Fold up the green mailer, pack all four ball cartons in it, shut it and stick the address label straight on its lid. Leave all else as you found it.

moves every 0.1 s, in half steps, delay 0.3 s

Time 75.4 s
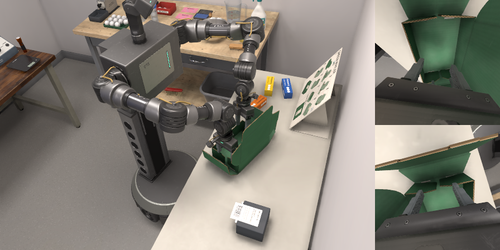C546 R508807488501600499429501571071e459712463 L532792518495596474545478413065e551705590

L561484527488530481500
L561484527487532479500
L561484527485532480500
L562488529485532480500
L562490529488530481500
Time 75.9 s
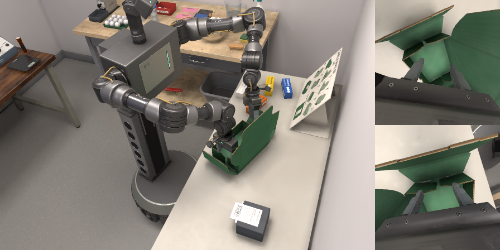C546 R508807488501600499429501571071e459712463 L547788526504593463514463408065e555702606

L558494530487530479500
L556498531487530479500
L551506535487530479500e498516570
L549510536488532481500e496516564
L548516537486532482500e494524565
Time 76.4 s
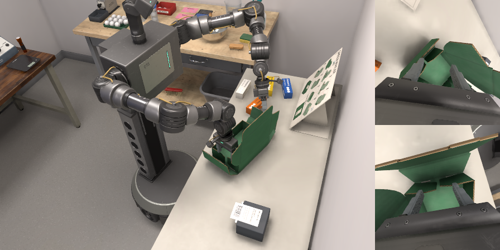C546 R508807488501600499429501571071e459712463 L562785534508586450482452414065e557703624

L548522537485532480500e493528561
L546536539487530479500
L540552535488528481500
L525578520491520489500
L510594504495510493500
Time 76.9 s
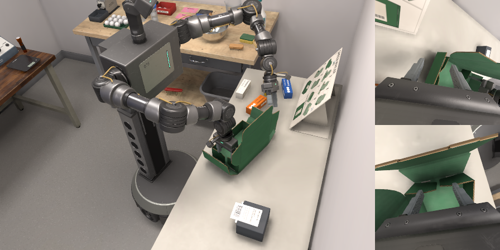C546 R508807488501600499429501571071e459712463 L573788544507579439451449429065e556708641

L501570497
hold
hold
L501502497
hold
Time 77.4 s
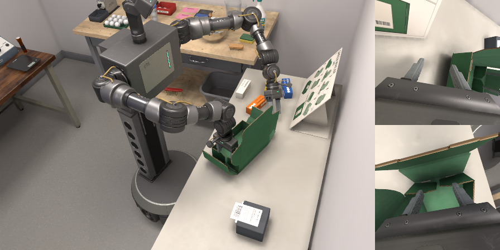C546 R508807488501600499429501571071e459712463 L578805548505575434439450439065e556720644

L489504483
L463502457
L440502432e509500453
L426502420e510502440
L427502422e508502436
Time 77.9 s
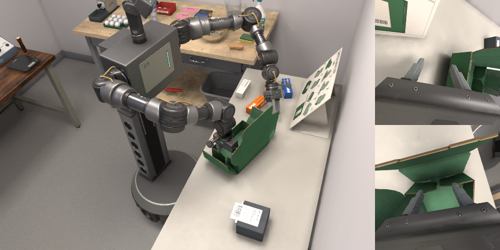C546 R508807488501600499429501571071e459712463 L576805546505575434439450439065e556720644

L431504427e506502437
L438504434
L444504439
L457508453507502495495
L475516471517500484500
